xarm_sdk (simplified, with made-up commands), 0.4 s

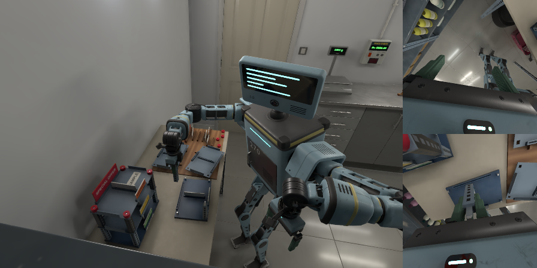R 530 -132 231, -1 0 -100, -56 -83 0, 21. L 286 391 317, 0 0 -100, 0 -100 0, 110. Base. Camera 694 672 1032, -30 -76 -58, -93 37 0
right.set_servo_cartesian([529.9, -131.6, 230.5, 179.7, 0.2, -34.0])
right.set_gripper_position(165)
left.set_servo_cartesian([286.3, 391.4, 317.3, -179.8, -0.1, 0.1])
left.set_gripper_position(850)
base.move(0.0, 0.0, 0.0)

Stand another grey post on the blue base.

right.set_servo_cartesian([562.1, -30.9, 204.6, 179.9, 0.1, -28.9])
right.set_gripper_position(3)
left.set_servo_cartesian([286.3, 391.7, 317.1, -179.9, -0.1, 0.1])
